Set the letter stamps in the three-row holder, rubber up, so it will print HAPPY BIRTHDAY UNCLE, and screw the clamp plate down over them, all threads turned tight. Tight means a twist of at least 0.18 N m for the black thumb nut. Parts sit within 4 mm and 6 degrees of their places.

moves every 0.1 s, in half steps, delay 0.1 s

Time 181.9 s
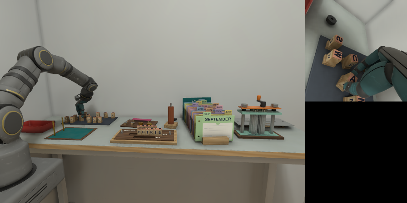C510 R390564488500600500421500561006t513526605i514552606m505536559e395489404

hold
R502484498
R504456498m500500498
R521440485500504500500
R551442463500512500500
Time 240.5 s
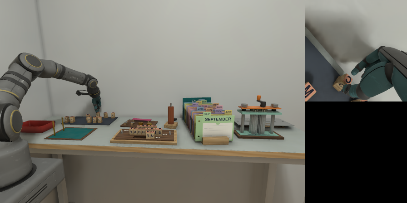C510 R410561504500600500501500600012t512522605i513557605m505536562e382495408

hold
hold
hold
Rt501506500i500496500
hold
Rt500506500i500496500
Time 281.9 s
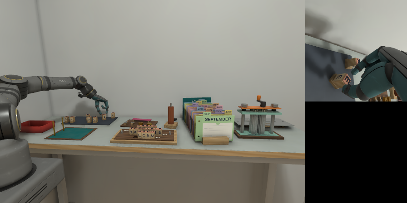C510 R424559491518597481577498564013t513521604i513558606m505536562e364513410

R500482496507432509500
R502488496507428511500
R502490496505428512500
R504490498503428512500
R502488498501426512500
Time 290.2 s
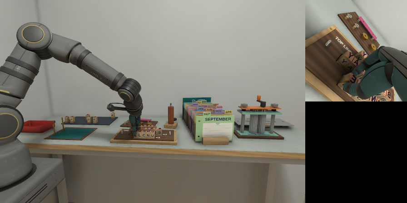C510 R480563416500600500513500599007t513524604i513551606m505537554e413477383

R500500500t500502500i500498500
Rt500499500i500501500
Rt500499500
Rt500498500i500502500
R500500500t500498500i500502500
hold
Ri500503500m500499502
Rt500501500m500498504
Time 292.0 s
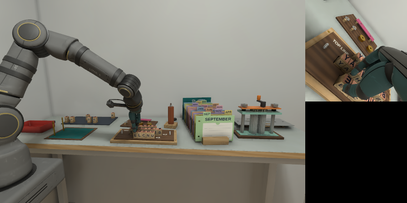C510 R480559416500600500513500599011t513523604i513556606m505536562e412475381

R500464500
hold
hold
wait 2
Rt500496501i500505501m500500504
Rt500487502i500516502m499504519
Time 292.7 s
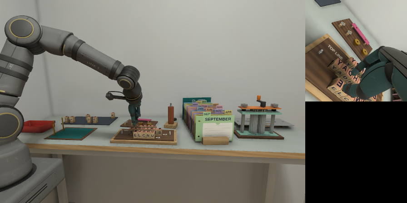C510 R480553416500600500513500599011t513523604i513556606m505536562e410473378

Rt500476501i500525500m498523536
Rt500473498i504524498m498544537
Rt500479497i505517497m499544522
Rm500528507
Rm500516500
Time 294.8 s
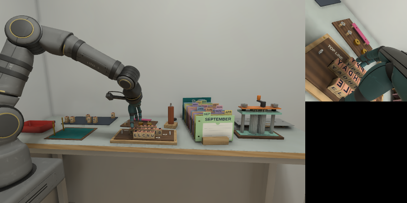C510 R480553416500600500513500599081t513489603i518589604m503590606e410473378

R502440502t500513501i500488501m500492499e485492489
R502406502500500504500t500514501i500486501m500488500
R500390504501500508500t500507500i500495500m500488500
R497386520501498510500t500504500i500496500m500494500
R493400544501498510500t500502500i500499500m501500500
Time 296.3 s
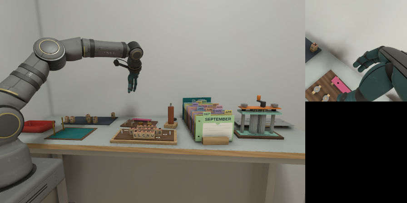C510 R470525466479598501510501599056t513505604i518574605m503574605e414485395

R490500549
R496500522
R500500504502500500500
hold
hold
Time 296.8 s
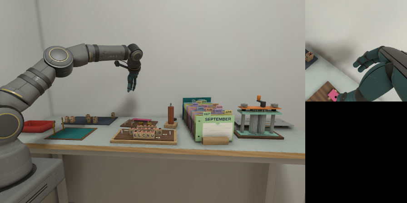C510 R468525474478597502510501599056t513505604i518574605m503574605e417491400

R500498500
hold
B500498500
B500494500
B500488500
B500480500
B500473500
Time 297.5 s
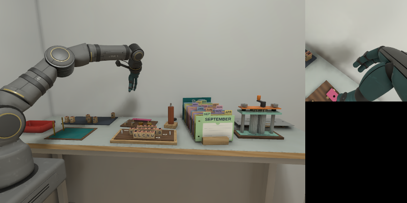C510 R470525474478598502510500599056t513505604i518574605m503574605e420491399

B501467500
B501461499
B500455499
B500450500
B501445500
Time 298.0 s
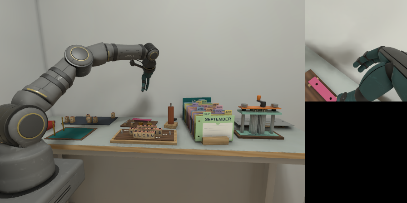C510 R489525472478598502511500599056t513505604i518574605m503574605e439491398

B501441499
B501437499
B500434500
B500431500
B501429499
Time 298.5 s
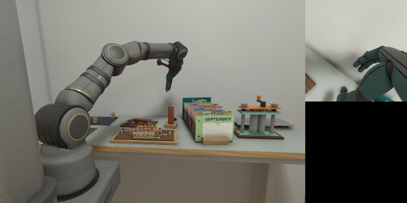C510 R522525469478597502511500599056t513505604i518574605m503574605e471491394

B501427499
B501427500
B501427500
B501427499
B500428499
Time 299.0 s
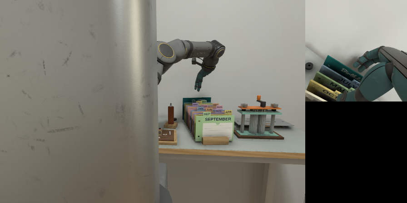C510 R561525464478597502511500599056t513505604i518574605m503574605e510491390

B500430499
B501432500
B501435500
B501439500
B501444499
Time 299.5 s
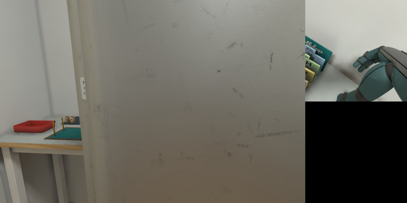C510 R598525460478597502511500599056t513505604i518574605m503574605e547491386

B500448499
B500453500
B500458500
B501465500
B501471499
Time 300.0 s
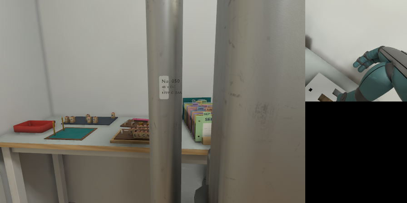C510 R626525457478597502511500599056t513505604i518574605m503574605e574491383

B500477500
B500484500
B500491500
hold
hold
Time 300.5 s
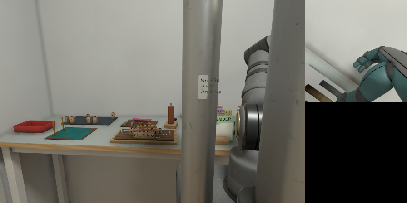C510 R637525456478597502511500599056t513505604i518574605m503574605e585491382

hold
hold
hold
R498520504
R493542508
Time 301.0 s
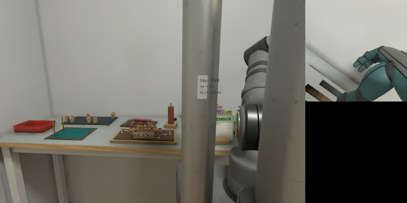C510 R637525456478597502511500599056t513505604i518574605m503574605e585491382

R494570506
R498590504
R500602500
R500604500
R500586498
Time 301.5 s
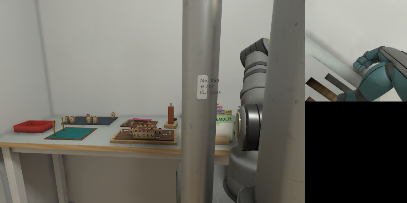C510 R636543457478597502511500599056t513505604i518574605m503574605e583492384

R500566498
R500536500
R500516500
hold
hold
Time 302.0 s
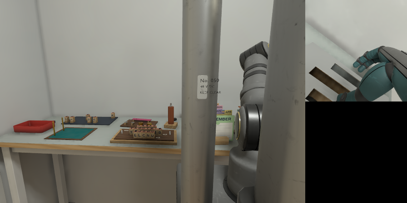C510 R636555457478597502511500599056t513505604i518574605m503574605e583494386

hold
R500514500e497508508
R502530498
R502544498
R502546496
R500546498
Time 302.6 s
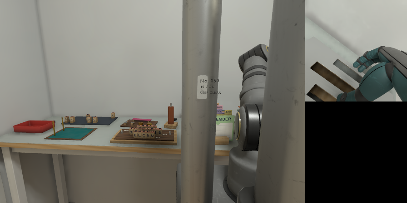C510 R636560457478597502511500599056t513505604i518574605m503574605e583495387

R502540500
R500530500
R500522500
hold
R500506500
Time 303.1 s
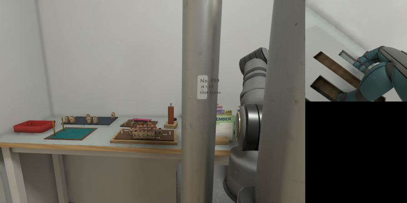C510 R636568457478597503511500599056t513505604i518574605m503574605e585498388

hold
hold
hold
hold
Rt500506500i500495500m500495500
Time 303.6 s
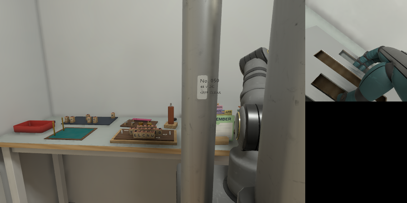C510 R636568457478598503511499599056t513505604i518574605m503574605e585498388

hold
Ri500495500
Rt500501500i500499500m500501500
Rt500504500i500498500m500501500
hold
Ri500496500m500499500
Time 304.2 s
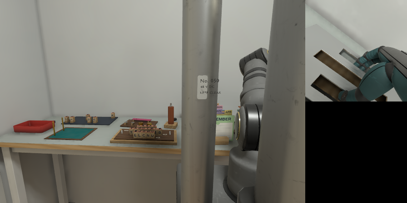C510 R636568457478597502511500599048t513510604i518571605m504570605e585498388

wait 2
R500496500t500504500m500499500
R500490500
R500482500
R500474500
R500466500
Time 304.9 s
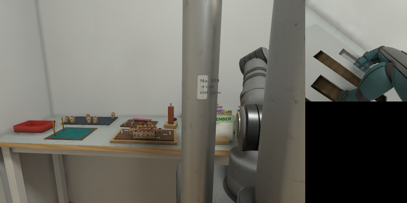C510 R636567457478597502511500599047t512510605i518570605m504569605e585498388

R500460500
R500458500
R500464500
R500478500
hold
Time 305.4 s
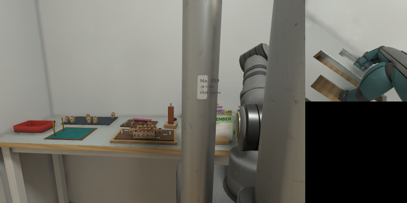C510 R636559457478597502511500599047t512510605i518570605m504569605e584495386

R500496500
Rt502504500
hold
R500494500
R500472500
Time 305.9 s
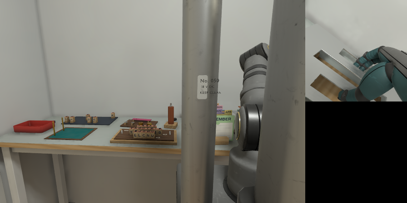C510 R636558457478597502511500599047t514510605i518570605m504569605e584495386

R500444500
R502414500500500502500
R502396500500500504500e503488490
R502384500502500506500e509492491
R498382496501500508500
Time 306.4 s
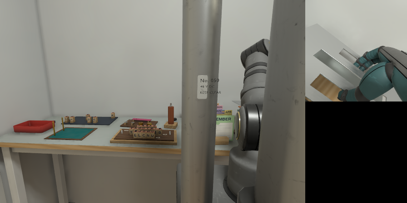C510 R636542457476597502511500599047t514510605i518570605m504569605e584492384

R493388481501500508500
R485402463501502510500t499504500
R471434434501502510500
R460468411499502510500
R453490396499500510500
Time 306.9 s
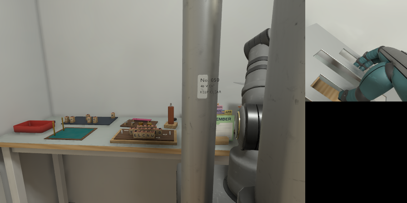C510 R633520449470595504513500599047t513510605i518570605m504569605e583486379

R449498392499500512500
R450502390499500512500
R451502392499500510500
R451502392499500510500
R451500392499500510500
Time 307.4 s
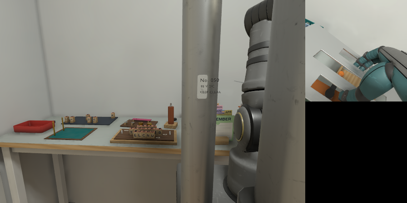C510 R621520424462592505513500599047t512510605i518570605m504569605e571471359

R451500392499500510500
R453500394499500508500
R460504411t502504500e487506379
R469508432500500504500
R483508463
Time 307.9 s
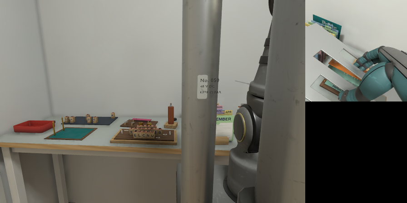C510 R610520400457590506514501599047t513510605i518570605m504569605e567468330

R493504485
hold
hold
hold
B500505500
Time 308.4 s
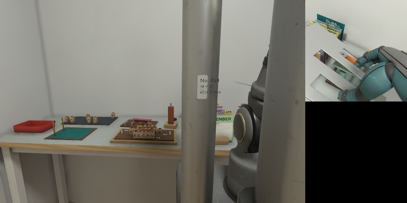C510 R609521397456589505514501599047t513510605i518570605m504569605e566469323

B500513500
B500523500
B500533500
B500542500
B500549500
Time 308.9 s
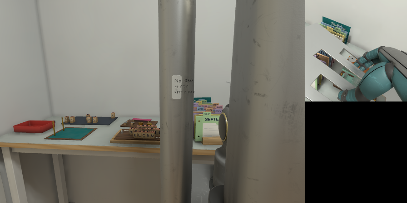C510 R598521398455589505514501599047t513510605i518570605m504569605e557469324

B500555500
B501561500
B501565501
R498498502 B500568501
B500569500
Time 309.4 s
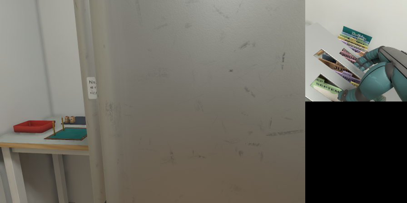C510 R566521402456589505514501599047t513510605i518570605m504569605e527469328

B500569500
B500568500
Rt500504499 B500566500
B501562500
B501556500
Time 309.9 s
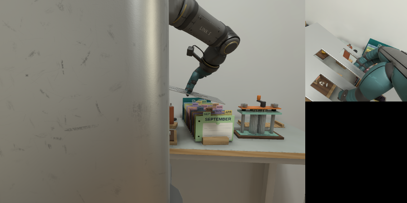C510 R529521407456589505514501599047t513510605i518570605m504569605e490469332

B500549500
B500542500
B500534500
B500525500
B500515500
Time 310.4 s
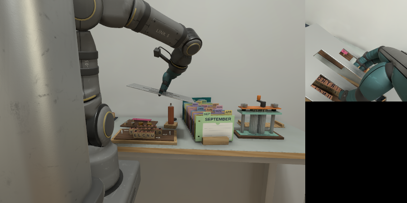C510 R506521410456590505514501599047t513510604i518570605m504569605e465469335

hold
hold
R504500504 B500500500
R506500526
R508506551
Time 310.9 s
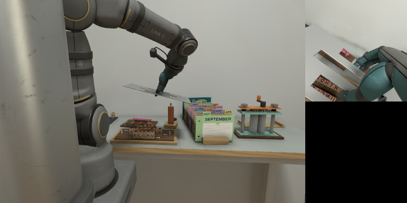C510 R504521410456589505514501599047t513510604i518570605m504569605e461469336

R514534563
R512566559
R507596539
R503612516
R502618502
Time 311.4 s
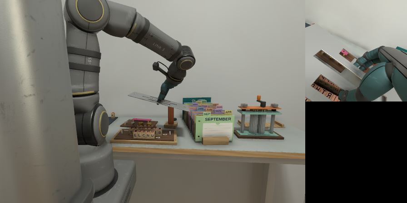C510 R506534422455589505513501599047t513510604i518570605m504569605e463467352

R502616498
R502602500
R502580500
R500546500
hold
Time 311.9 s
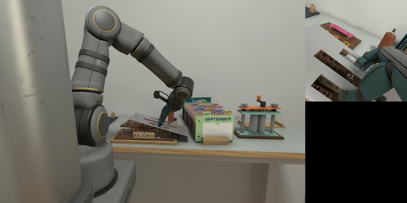C510 R506558421455589505514501599047t513510604i518570605m504569605e466471371

hold
hold
R500504502500500498500
R498508504
R496512504500498498500
R496512504500498498500
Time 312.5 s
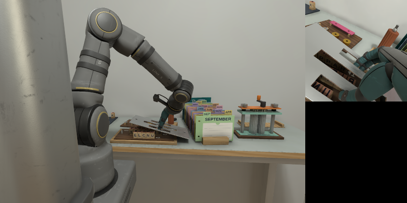C510 R506560422456590506514501599047t513510604i518570605m504569605e467472373

R498510502
hold
hold
hold
R500502500
R500506500
